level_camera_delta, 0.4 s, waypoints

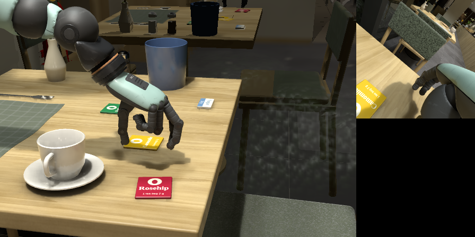R -61 373 829, 0 100 0, 99 0 -12, 72, tips 15 3 124, 24 90 126, 5 90 125, -11 40 65, -27 37 59. Camera 1170, -1 37 93, 100 1 0

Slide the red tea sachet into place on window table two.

R514506411500489500501t500500500i500500500m500500500r500500501l500500500
